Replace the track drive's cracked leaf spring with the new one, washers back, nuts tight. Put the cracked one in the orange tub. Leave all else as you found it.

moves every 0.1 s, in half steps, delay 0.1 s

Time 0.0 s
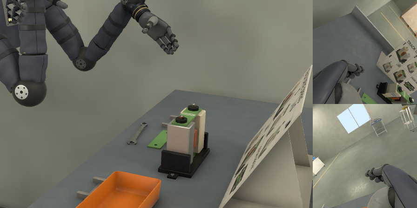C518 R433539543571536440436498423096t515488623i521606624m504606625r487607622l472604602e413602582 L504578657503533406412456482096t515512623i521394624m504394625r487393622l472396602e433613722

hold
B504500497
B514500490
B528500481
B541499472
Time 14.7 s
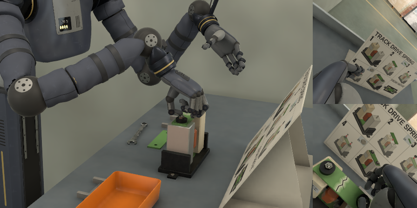C518 R521609549500600500598500481009t522529607i518564608m506543574r490540566l479539560e427588523 L549578598478533408410456506096t515512623i521394624m504394625r487393622l472396602e497613679

R473502465
R466504480t491503499
R475504511t496502499 L500502492
R493500533t499500500 L500500502
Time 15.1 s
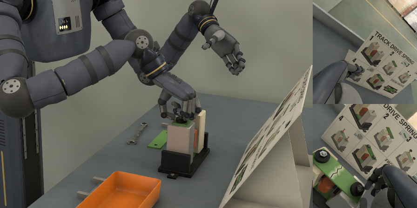C518 R515609545500600500598500480008t517530607i518564608m506543574r490540566l479539560e422588521 L548578597478533408410456506096t515512623i521394624m504394625r487393622l472396602e497613679

R507498544t501500500
R515498542
R523500526 L500500502
R531500499
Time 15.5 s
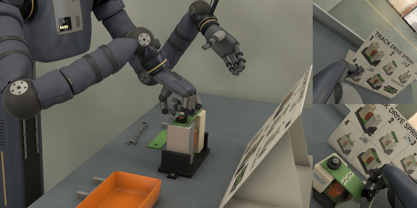C518 R517609552500600500598500481008t517531606i518564608m506543574r490540566l479539560e425589523 L549578598478533408410456506096t515512623i521394624m504394625r487393622l472396602e497613678

R523500479
R507500467 L500500498
R494500462
R485500458e474490480
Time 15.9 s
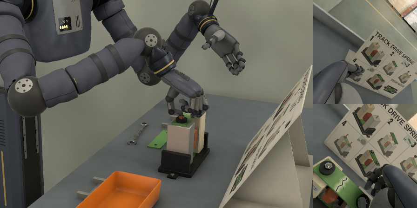C518 R521608549500600500598500481009t522529607i518564608m506543574r490540566l479539560e427588523 L548578598478533408410456506096t515512623i521394624m504394625r487393622l472396602e497613679

R473504465e467492480
R467506480
R478504516t496501499
R492498535t499500500
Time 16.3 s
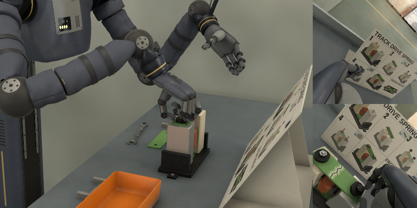C518 R515609544500600500598500480008t518530607i518564608m506543574r490540566l479539560e421587520 L548578597478533408410456506096t515512623i521394624m504394625r487393622l472396602e497613679

R505498542
R512500539t501500500
R523500524
R531498499
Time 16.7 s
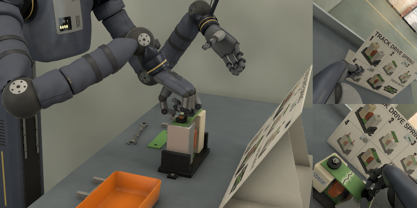C518 R517609552500600500598500481008t517530606i518564608m506543574r490540566l479539560e424589522 L549578597478533408410456506096t515512623i521394624m504394625r487393622l472396602e497613678

R523500479
R507500467
R494500464
R486500460
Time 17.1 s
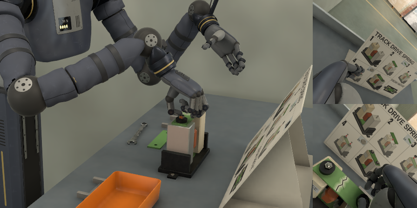C518 R520609549500600500598500481010t521528607i518564608m506543574r490540566l479539560e427588523 L548578598478533408410456506096t515512623i521394624m504394625r487393622l472396602e497613679

R476502470t495503499
R471504492t496504498
R478500518t499501499
R491496533
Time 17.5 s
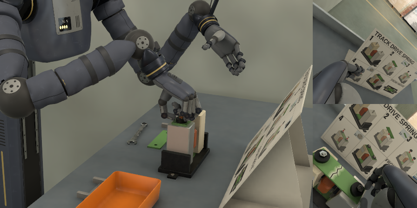C518 R515609545500600500598500481008t517531606i518564608m506543574r490540566l479539560e422588520 L549578597478533408410456506096t515512623i521394624m504394625r487393622l472396602e497613679

R503500540
R514502540
R523502526t501500501
R531498501
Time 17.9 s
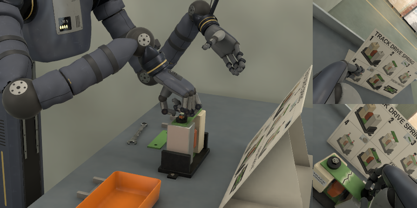C518 R517609552500600500598500481008t517531606i518564608m506543574r490540566l479539560e424589523 L549578597478533408410456506096t515512623i521394624m504394625r487393622l472396602e497613679

R523498480
R507500467
R494500462
R486500460t497501499
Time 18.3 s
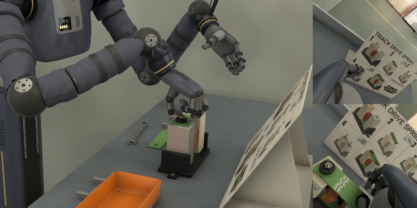C518 R520609549500600500598500481011t521528608i518564608m506543574r490540566l479539560e427588523 L548578598478533408410456506096t515512623i521394624m504394625r487393622l472396602e497613679

R476500470t495504498
R471502493t497504498
R477500520
R490498535t501500500
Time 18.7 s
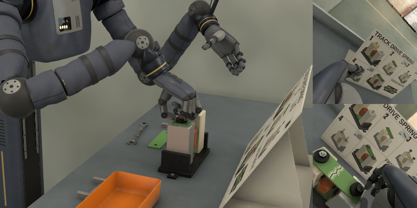C518 R515609545500600500598500481008t517531606i518564608m506543574r490540566l479539560e422588521 L549578597478533408410456506096t515512623i521394624m504394625r487393622l472396602e497613679

R503500540e519500508
R514502538
R523502524i501495498
R532498505
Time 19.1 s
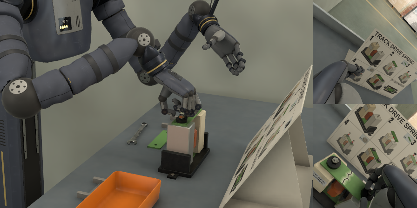C518 R517609552500600500598500481008t518530606i518564608m506543574r490540566l479539560e424588522 L549578597478533408410456506096t515512623i521394624m504394625r487393622l472396602e497613679

R523498497
Ri500500501
hold
hold
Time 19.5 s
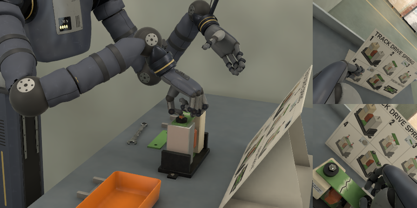C518 R521609552499600500598500481008t518530606i518563608m506543574r490540566l479539560e428588524 L549578597478533408410456506096t515512623i521394624m504394625r487393622l472396602e497613679

hold
hold
R502500484
R499500469
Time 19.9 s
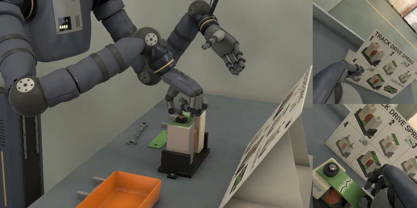C518 R521609552500600500598500481008t518530606i518564608m506543574r490540566l479539560e428588524 L548578598478533408410456506096t515512623i521394624m504394625r487393622l472396602e497613679

R492498461
R487500458t497501500
R478502469t494502499
R472504490t494503498
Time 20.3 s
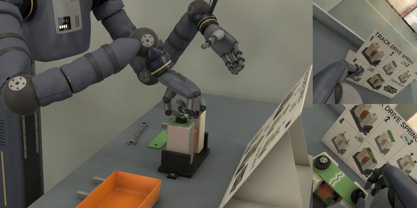C518 R518608545500600499598500481009t519529607i518564608m506543574r490540566l479539560e425587522 L548577598478533408410456506096t515512623i521394624m504394625r487393622l472396602e497613679

R477502520t499501499
R490498535t501500500
R503498540
R514500538i500497498
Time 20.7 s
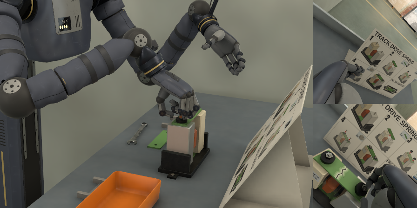C518 R515609548500600500598500480010t517531606i517567610m506543574r490540566l479539560e422588521 L548578597478533408410456506096t515512623i521394624m504394625r487393622l472396602e497613678

R523502524
R531500501
R523498480
R507498467
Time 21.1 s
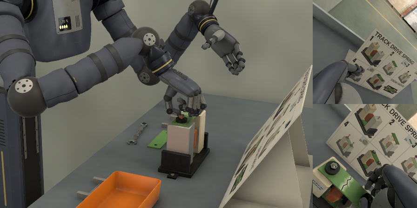C518 R520609551500600500598500481008t517530606i518564608m506543574r490540566l479539560e427589524 L548578598478533408410456506096t515512623i521394624m504394625r487393622l472396602e497613679

R494500462
R486500460
R476502470t495504498
R471502493t496504498
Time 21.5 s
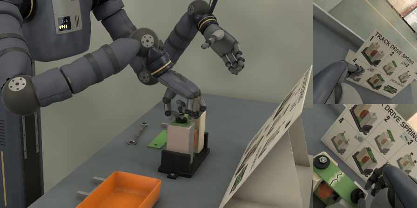C518 R518608545500600499598500481009t518529607i518564608m506543574r490540566l479539560e425587522 L548577598478533408410456506096t515512623i521394624m504394625r487393622l472396602e497613679

R477500520t499501500
R492498535t501500500
R505500540
R514500538
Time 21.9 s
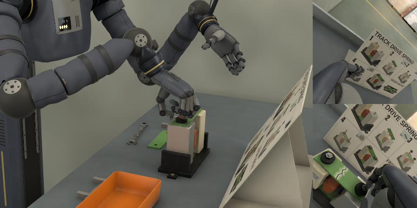C518 R515609548500600500598500480009t517531606i517567609m506543574r490540566l479539560e422588521 L548578597478533408410456506096t515512623i521394624m504394625r487393622l472396602e497613678

R523500524t500499500
R531500501
R523500480
R507500467
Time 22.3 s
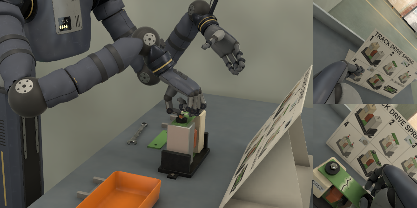C518 R520609551500600500598500481008t518530606i518564608m506543574r490540566l479539560e427589524 L548578598478533408410456506096t515512623i521394624m504394625r487393622l472396602e497613679

R494498462
R486500460e476490480
R476500470t495504499
R471502493t496504498
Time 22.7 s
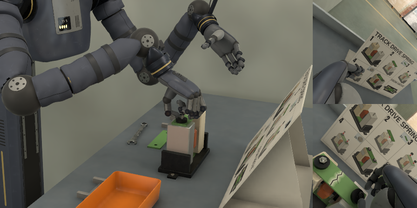C518 R518608545500600499598500481010t518529607i518564608m506543574r490540566l479539560e425587522 L548578598478533408410456506096t515512623i521394624m504394625r487393622l472396602e497613679

R477502520t499501500
R490498535t501500500
R503498540
R514500538
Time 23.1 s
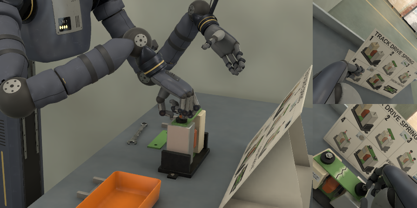C518 R515608548500600499598500480010t517531606i517568609m506543574r490540566l479539560e422588521 L548578597478533408410456506096t515512623i521394624m504394625r487393622l472396602e497613678

R523502524
R531498501
R523498480
R507500467
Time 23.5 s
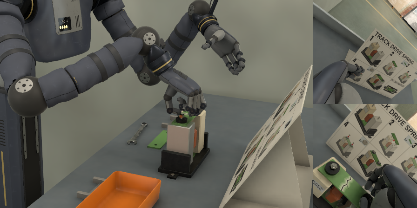C518 R520608551500600500598500481008t518531606i518564608m506543574r490540566l479539560e427588524 L548578598478533408410456506096t515512623i521394624m504394625r487393622l472396602e497613678

R494500462
R487500458t497501500
R476502470t494502499
R471504492t494503498
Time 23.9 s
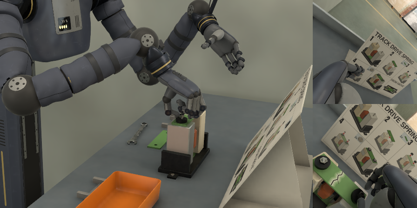C518 R518608545500600499598500481009t519529607i518564608m506543574r490540566l479539560e425587522 L548577598478533408410456506096t515512623i521394624m504394625r487393622l472396602e497613679

R478502518t499501499
R493498533
R505498540
R512500539
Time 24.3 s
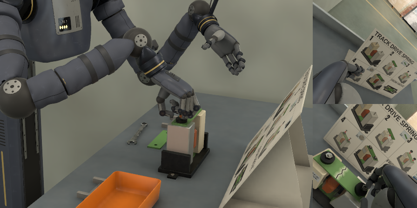C518 R515608548500600500598500480009t517531606i517567609m506543574r490540566l479539560e422588521 L548578597478533408410456506096t515512623i521394624m504394625r487393622l472396602e497613678

R523500524
R531498501
R523498480
R507500467
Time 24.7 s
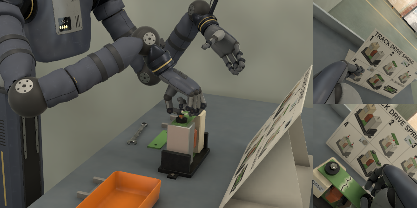C518 R520608551500600500598500481008t517531606i518564608m506543574r490540566l479539560e428589524 L548578598478533408410456506096t515512623i521394624m504394625r487393622l472396602e497613678

R494500462
R487500458
R476502468
R471504492t496503498e470496485
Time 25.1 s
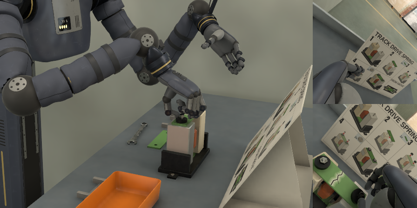C518 R518608545500600499598500481009t518529607i518564608m506543574r490540566l479539560e425588522 L548577598478533408410456506096t515512623i521394624m504394625r487393622l472396602e497613679

R477502520t499501500
R492498535
R505498540t501499500
R512500538
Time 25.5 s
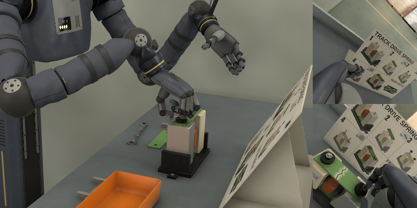C518 R515608548500600500598500480009t517531606i517567609m506543574r490540566l479539560e422588521 L548578597478533408410456506096t515512623i521394624m504394625r487393622l472396602e497613678

R523500524
R531498501
R523500480
R507502467
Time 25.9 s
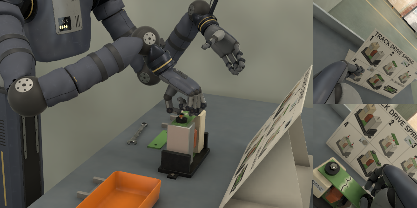C518 R520608551500600500598500481008t517530606i518564608m506543574r490540566l479539560e428588523 L548578598478533408410456506096t515512623i521394624m504394625r487393622l472396602e497613679

R494500462
R487498458t497502500
R476500470
R471502493t496504498
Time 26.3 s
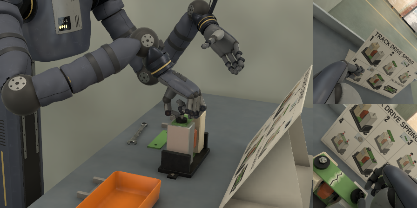C518 R518608545500600499598500481009t518529607i518564608m506543574r490540566l479539560e425587521 L548577598478533408410456506096t515512623i521394624m504394625r487393622l472396602e497613679

R477502520t499501499
R493498533
R505498540t501499500
R514500538t501499501
